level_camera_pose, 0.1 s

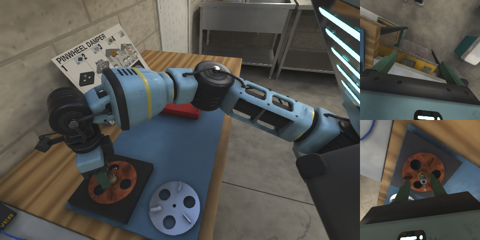R -211 418 269, 0 100 0, -37 0 93, 50. L -20 343 -127, 0 100 0, -10 0 -99, 110. Base. Camera 510, -3 67 75, 100 4 0
R447605317500600500463500593050 L495586218500600500490500401110 B500500500

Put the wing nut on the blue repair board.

R448605320500600500468500595050
